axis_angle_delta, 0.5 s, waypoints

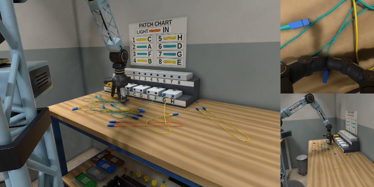R 664 -358 4, 5 1 -100, 99 16 5, 0, tips 0 -13 157, 30 119 162, 0 8 160, -30 121 160. Base. Camera -366 -271 347, 94 -19 -28, -21 -98 -4

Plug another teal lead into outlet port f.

position: -2.6 -2.5 6.0; rotation: 0.21 0.08 0.97 6.0; gripper: 0.0; thumb: 0.0 0.7 -0.3; index: 0.0 -0.5 0.3; middle: 0.0 -1.0 -0.5; ring: 0.0 -0.9 0.6
base: 0.0 0.0 0.0
